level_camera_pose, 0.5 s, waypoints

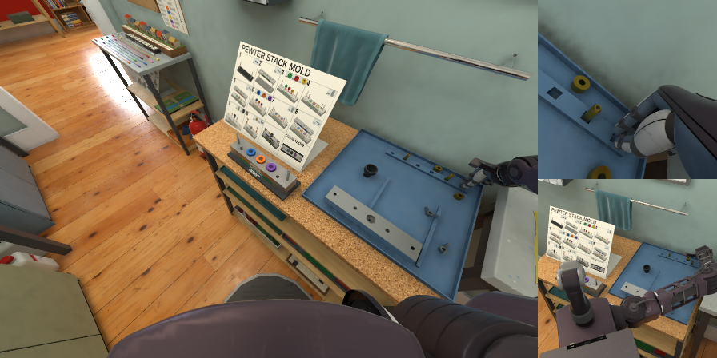R 628 479 313, 0 100 0, 69 0 72, 1, tips 12 32 105, 20 44 106, 5 47 105, -8 34 50, -17 33 45. Base. Camera 509, 0 82 57, 100 0 0
R657620328500600500569500572001t500500500i500500500m500500500r500500500l500500500 B500500500

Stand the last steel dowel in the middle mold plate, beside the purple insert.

R643606332500600500569500572000t502509497i498494498m500496499r500501500l500501499
